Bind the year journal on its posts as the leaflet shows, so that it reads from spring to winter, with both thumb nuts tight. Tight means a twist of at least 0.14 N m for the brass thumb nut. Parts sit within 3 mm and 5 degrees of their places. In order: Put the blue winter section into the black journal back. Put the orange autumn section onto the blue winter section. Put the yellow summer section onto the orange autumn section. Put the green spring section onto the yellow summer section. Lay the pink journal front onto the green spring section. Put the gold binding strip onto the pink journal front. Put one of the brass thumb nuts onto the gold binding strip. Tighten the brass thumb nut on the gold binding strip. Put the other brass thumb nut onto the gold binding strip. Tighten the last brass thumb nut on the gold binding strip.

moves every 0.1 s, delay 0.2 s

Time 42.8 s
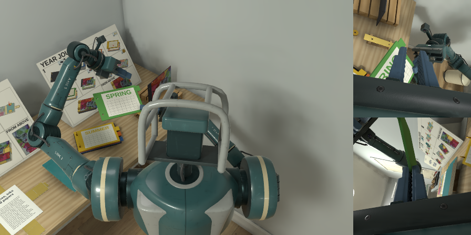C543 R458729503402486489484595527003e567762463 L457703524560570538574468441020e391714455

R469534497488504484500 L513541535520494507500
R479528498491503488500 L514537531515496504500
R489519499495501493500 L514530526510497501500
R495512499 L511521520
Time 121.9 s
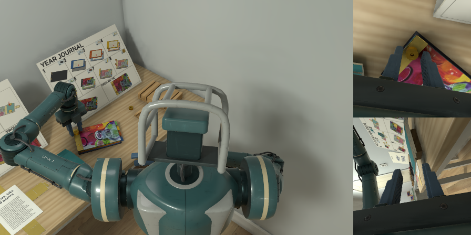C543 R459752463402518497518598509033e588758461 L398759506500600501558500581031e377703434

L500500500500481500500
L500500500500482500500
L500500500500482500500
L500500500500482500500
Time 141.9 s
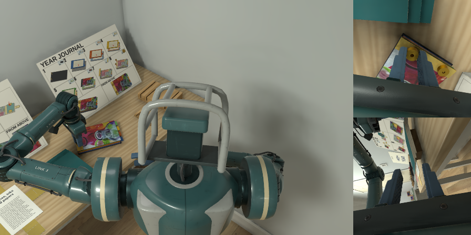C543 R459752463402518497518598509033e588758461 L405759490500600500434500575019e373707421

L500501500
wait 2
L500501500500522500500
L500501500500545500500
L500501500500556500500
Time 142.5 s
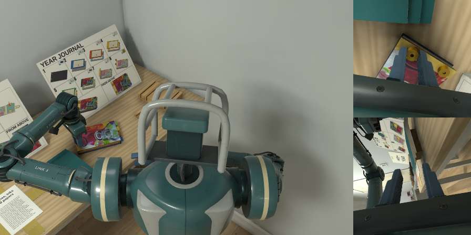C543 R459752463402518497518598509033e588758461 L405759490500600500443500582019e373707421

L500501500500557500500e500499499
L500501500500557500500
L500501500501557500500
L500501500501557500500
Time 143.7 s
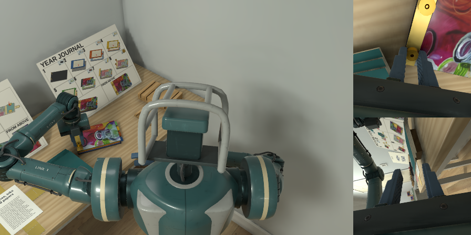C543 R459752463402518497518598509033e588758461 L405759490500600500594500533019e373707421

L500501500500547500500
L500501500500555500500
L500501500500556500500
L500501500500557500500
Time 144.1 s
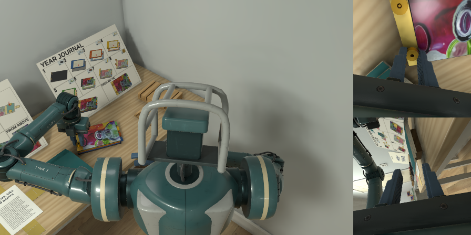C543 R459752463402518497518598509033e588758461 L405759490500600500596500473019e373707422

L500501500500558500500
L500501500500558500500e500498498
L500501500500558500500
L500501500500557500500
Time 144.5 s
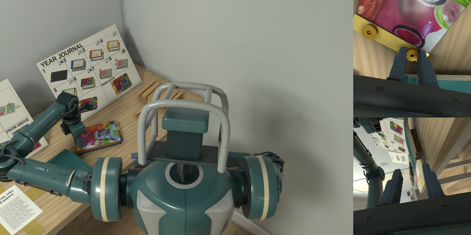C543 R459752463402518497518598509033e588758461 L405759490500600500545500411019e373707422

L500501500500557500500
L500501500500556500500
L500501500500557500500
L500501500500557500500
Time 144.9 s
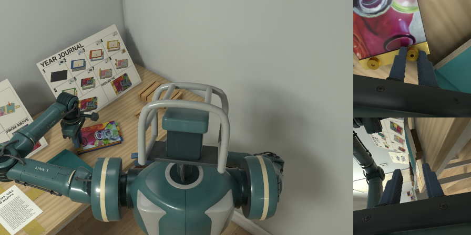C543 R459752463402518497518598509033e588758461 L405759490500600500465500406019e373708422

L500501500500557500500e500499499
L500501500500557500500
L500501500500557500500
L500501500500557500500
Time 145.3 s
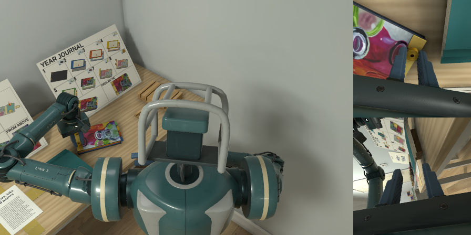C543 R459752463402518497518598509033e588758461 L405759490500600500407500462019e373708421

L500501500500549500512
L500501500500513500500e500498498
L500500500500472500500
L500499500500450500500
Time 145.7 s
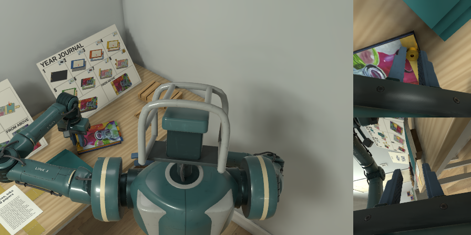C543 R459752463402518497518598509033e588758461 L405760490500600500402500518029e373708421

L500500500500446500500
L499500500500446500500
L499499500500446500500
L500499500500446500500e500498499
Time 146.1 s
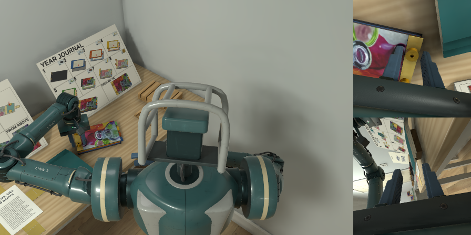C543 R459752463402518497518598509033e588758461 L405759490500600500415500447031e373708421

L500500500500445500500
L500500501500446500500
L500500500500446500500
L500500500500446500500
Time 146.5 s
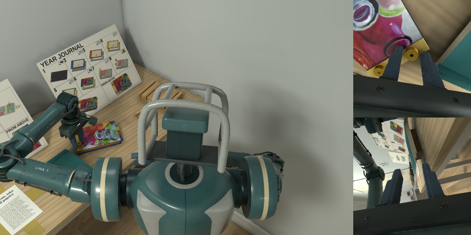C543 R459752463402518497518598509033e588758461 L404759490500600500477500403031e373707422

L500500500500445500500e500497498
L500500500501446500500
L500499500501446500500
L500500500500446500500
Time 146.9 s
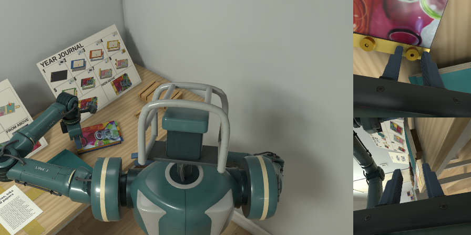C543 R459752463402518497518598509033e588758461 L405759490500600500553500415031e373707421

L500500500499446500500
L500500500500446500500
L500499500500445500500
L500500500500445500500e500497498
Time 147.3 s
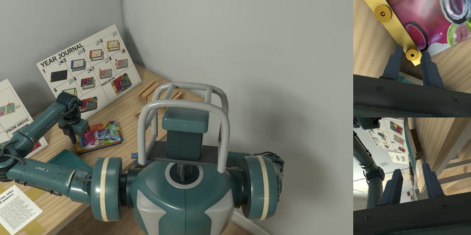C543 R459752463402518497518598509033e588758461 L405759490500600500597500477031e373707422

L500500500500446500500
L501499500500446500500
L500500500500446500500
L500500500500446500500
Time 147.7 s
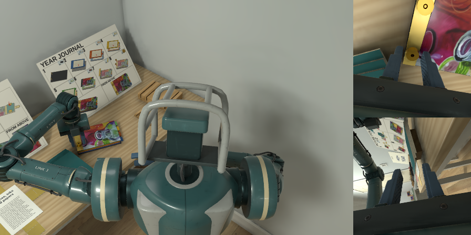C543 R459752463402518497518598509033e588758461 L405759490500600500585500553031e373707421

L500500500500448500500
L500500500500460500500
L500500500500474500500
L500500500500481500500
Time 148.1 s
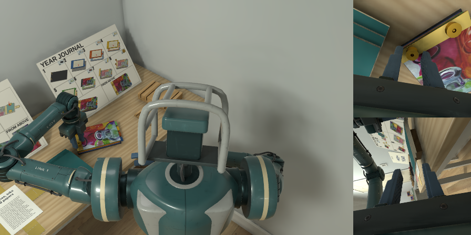C543 R459752463402518497518598509033e588758461 L405759490500600500530500595031e373707421

L500500500500482500500
L500500500500482500500
L500500500500480500500
L500500500500468500500e500496498
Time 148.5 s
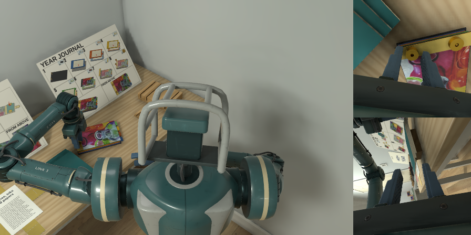C543 R459752463402518497518598509033e588758461 L405759490500600500503500600031e373707421

L500500500500458500500
L500499500500469500500
hold
hold
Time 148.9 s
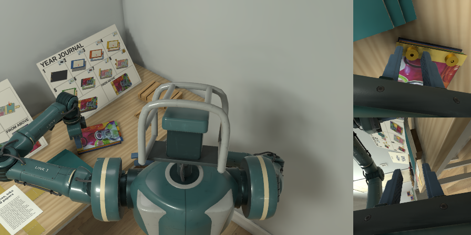C543 R459752463402518497518598509033e588758461 L405759490500600500457500590031e373707421

L500500500500500499469
hold
hold
hold
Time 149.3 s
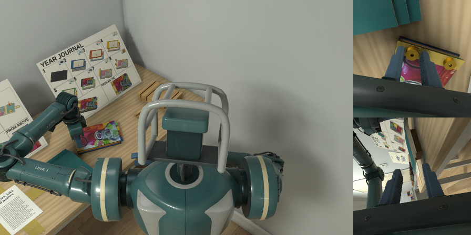C543 R459752463402518497518598509033e588758461 L405759490501600500456500590020e373707421

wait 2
L500501500500522501500
L500501500500544501500
L500501500500554500500
L500501500500554500500
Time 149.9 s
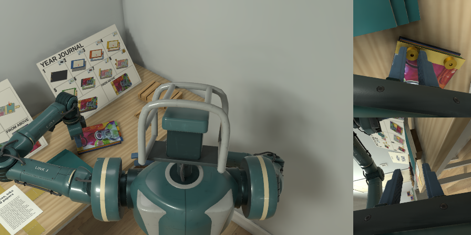C543 R459752463402518497518598509033e588758461 L405759490500600500475500597019e373707421

L500501500500554500500
L500501500500555500500
L500501499500554500500e500498498
L500501499500554500500
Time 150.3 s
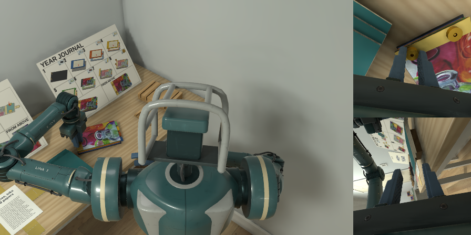C543 R459752463402518497518598509033e588758461 L405759490500600500551500586019e373707422

L500501499500554500500
L500501500500554500500
L500501500500554500500
L500501500500555500500
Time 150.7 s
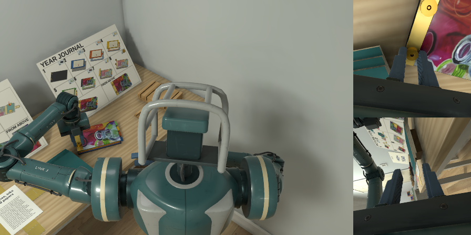C543 R459752463402518497518598509033e588758461 L405759490500600500599500516019e373707421

L499501500500555500500
L499501500500554500500e501497500
L499501500500554500500
L499501500500554500500
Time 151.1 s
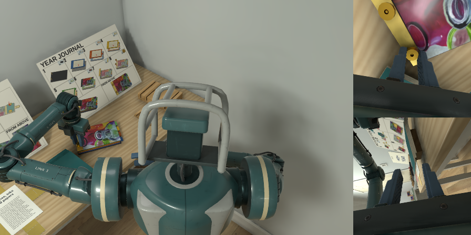C543 R459752463402518497518598509033e588758461 L405759490500600500586500449019e373707421

L499501500500554500500
L499501500500554500500
L499501500500553500500
L499501500501554501500
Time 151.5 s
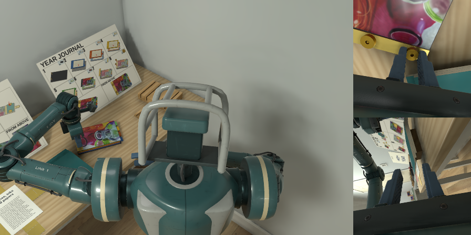C543 R459752463402518497518598509033e588758461 L405759490500600500525500403019e373707421

L499501500501555500500
L500501500500555500500e501496500
L500501500500554500500
L500501500500554500500
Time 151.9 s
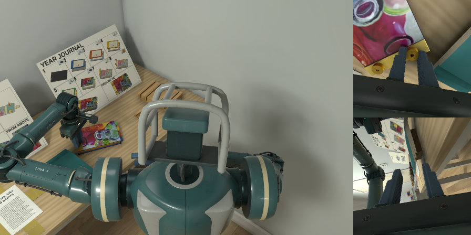C543 R459752463402518497518598509033e588758461 L405759490500600500449500414019e373707421

L500501500500554500500
L500501500500555500500
L500501500500555500500
L500501501500547500512
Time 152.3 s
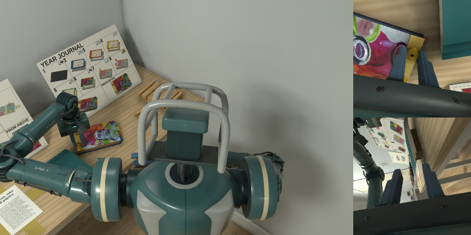C543 R459752463402518497518598509033e588758461 L405759490500600500403500474019e373707421

L500501501500511500500
L500500501500471500500
L500499500500450500500
L500499500500446500500e500497498
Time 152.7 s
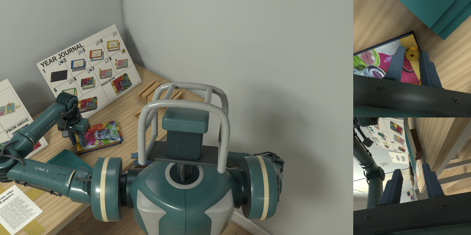C543 R459752463402518497518598509033e588758461 L405759490500600500400500503031e373708421

L500500500500446500500
L500499500500445500500
L500500500500446500500
L500500500500446500500
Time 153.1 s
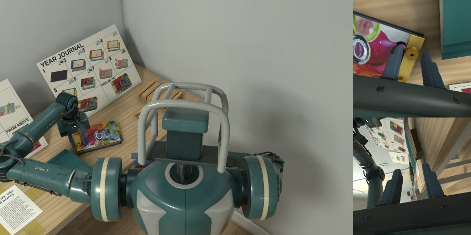C543 R459752463402518497518598509033e588758461 L405759490500600500421500439031e373707421

L500500500500446500500
L500500500500446500500
L500500500500446500500e501496500
L500500500500447500500
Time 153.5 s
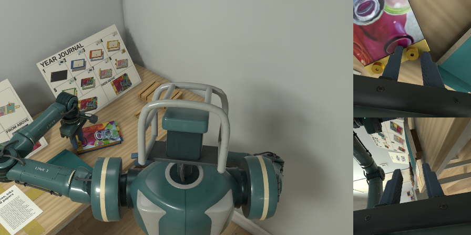C543 R459752463402518497518598509033e588758461 L405759490500600500488500401031e373708421

L500499500500446500500
L500500500500446500500
L500500500500445500500
L500500500500445500500
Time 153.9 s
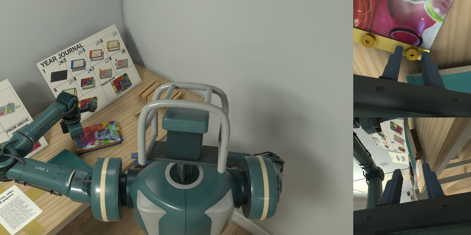C543 R459752463402518497518598509033e588758461 L405759490500600500561500421031e373707421

L500501500500445500500
L500500500500446500500
L500500500500446500500
L500500500500446500500e500497498
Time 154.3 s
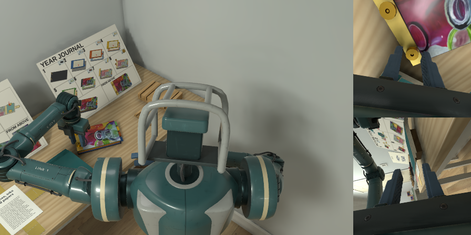C543 R459752463402518497518598509033e588758461 L405759490500600500599500488031e373707422

L500500500500446500500
L501499500500446500500
L500500500500445500500
L500500500500445500500
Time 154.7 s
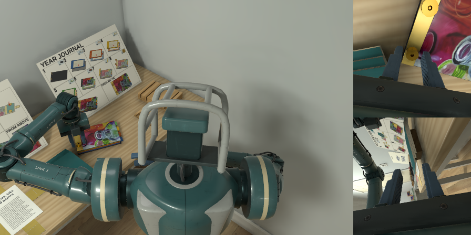C543 R459752463402518497518598509033e588758461 L405759490500600500579500561031e373707421

L500500500500445500500
L500501500500446500500
L500500500500446500500e500498499
L500500500500449499500
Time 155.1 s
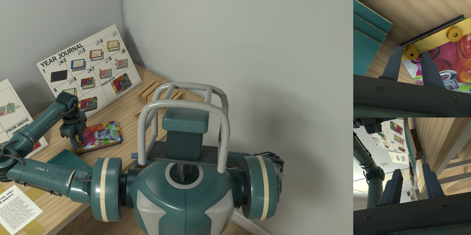C543 R459752463402518497518598509033e588758461 L405759490500600500513500599031e373707421

L500500500500468499500
L500501500500487500500
L500500500
L500500500500500500469
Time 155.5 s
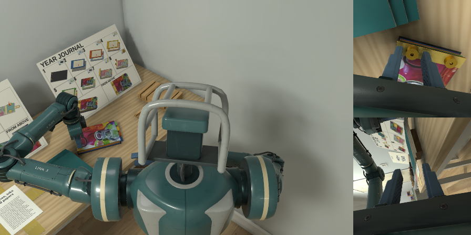C543 R459752463402518497518598509033e588758461 L405759490500600500456500590031e373707421

hold
L500500500
hold
hold
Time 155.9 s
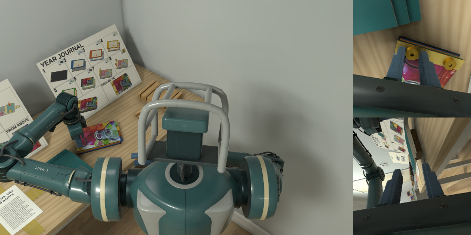C543 R459752463402518497518598509033e588758461 L405759490500600500456500590020e373707421

hold
L500500500500522500500
L500501500500544500500
L500501500500553500500
L500501500500554500500
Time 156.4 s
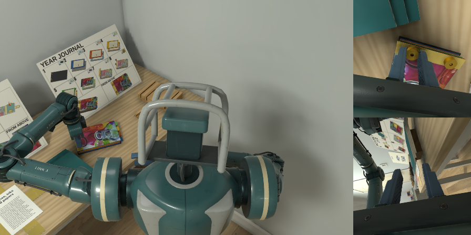C543 R459752463402518497518598509033e588758461 L405759490500600500475500597020e373707421

L500501500500555500500e501496500
L500501500500554501500
L500501500500553500500
L500501500500554500500
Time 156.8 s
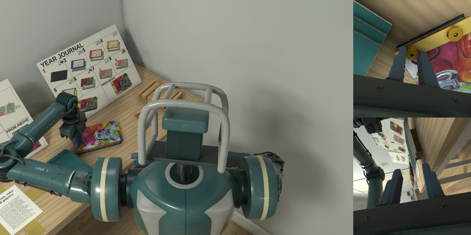C543 R459752463402518497518598509033e588758461 L405759490500600500551500586020e373706421

L500501500500554500500
L500501500501555500500
L500501500500554500500
L500501500500554500500
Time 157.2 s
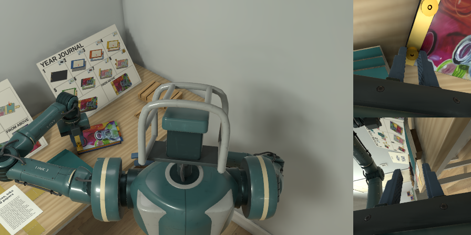C543 R459752463402518497518598509033e588758461 L405759490500600500597500525020e373707421

L500501500500555500500
L500501500500555500500e500499499
L500501500500554500500
L500501500500554500500
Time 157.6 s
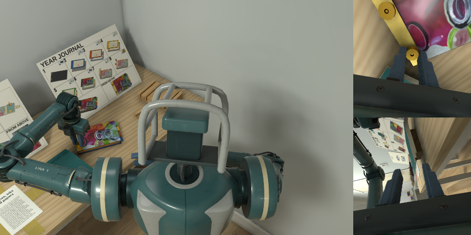C543 R459752463402518497518598509033e588758461 L404759490500600500586500449020e373707422

L500501500500554500500
L500501500500554500500
L500501500500555500500e500498498
L500501500500554500500
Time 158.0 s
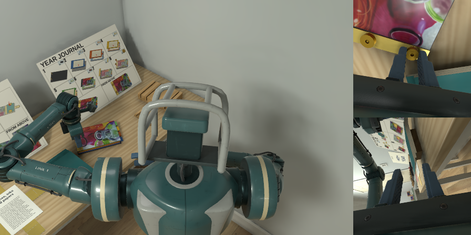C543 R459752463402518497518598509033e588758461 L404759490500600500526500403020e373708422

L500501500500555500500
L500501500500554500500
L500501500500554500500
L500501500500554500500
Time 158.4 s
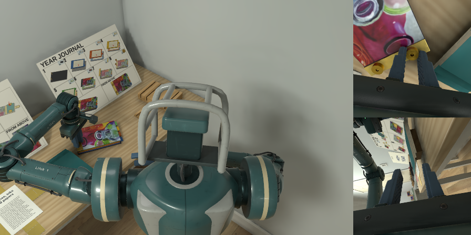C543 R459752463402518497518598509033e588758461 L405759490500600500449500414020e373707421

L500501500500554500500
L500501500500554500500e500498498
L500501500500555500500
L500501500500548500511
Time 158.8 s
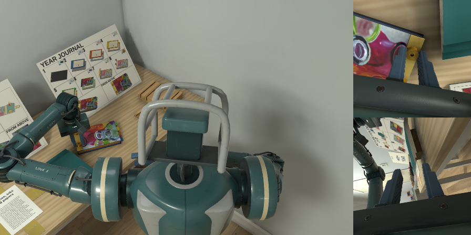C543 R459752463402518497518598509033e588758461 L405759490500600500403500474020e373708421

L500500500500511500500
L500499500500471500500
L500499500500450500500
L500500500500445500500
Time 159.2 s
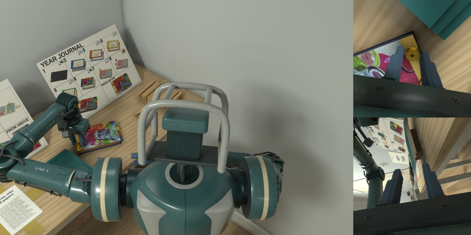C543 R459752463402518497518598509033e588758461 L405759490500600500401500512031e373708421

L500500500500446500500e501497501
L500499500500445500500
L500499500500445500500
L500501500500446499500
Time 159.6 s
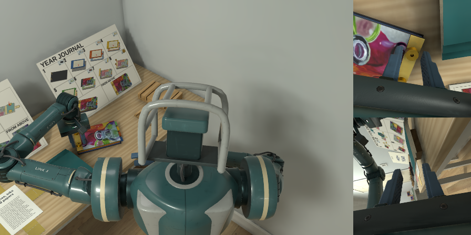C543 R459752463402518497518598509033e588758461 L405759490500600500421500439031e373707421

L500500500500446500500
L500500500500446500500
L500500500500446500500
L500500500500445500500e500497498
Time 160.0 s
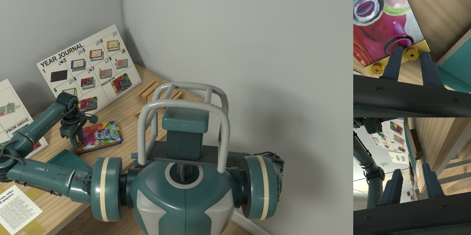C543 R459752463402518497518598509033e588758461 L405759490500600500487500401031e373708422

L500500500500446500500
L500500501500446500500
L500500500500446500500
L500500500500445500500
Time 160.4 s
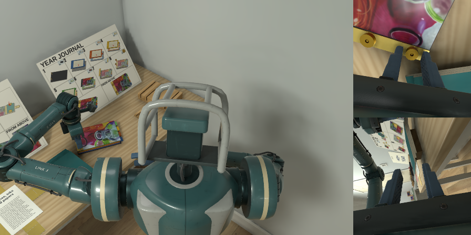C543 R459752463402518497518598509033e588758461 L405759490500600500561500421031e373707422

L500500499500445500500
L500500500500446500500
L500500500500446500500e501496500
L500500500500446500500
